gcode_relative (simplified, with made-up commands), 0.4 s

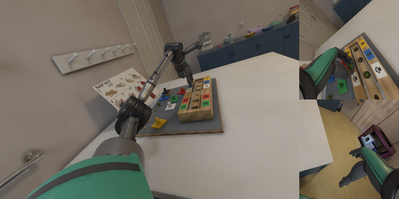R 475 -43 259, 0 0 -100, 100 0 0, 96, tips 15 -12 123, 21 106 124, 4 106 125, -13 107 122, -28 104 102. L 586 675 84, -2 0 -100, -63 -78 1, 12, tips 15 -31 124, 24 -58 125, 6 -58 125, -10 -41 57, -21 -40 52. Base. Head 72 11. Camera 217 89 291, 20 93 -30, 87 -31 -38

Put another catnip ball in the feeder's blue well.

T2 G91 G1 X30.7 Y-6.4 Z-11.1 A-0.1 B0.0 C-0.2 S0.1
T2 M100 (thumb) -1.0 -0.5 0.0
T2 M100 (ring) -0.8 -2.5 -1.4
T2 M100 (little) -0.7 -1.6 -0.4
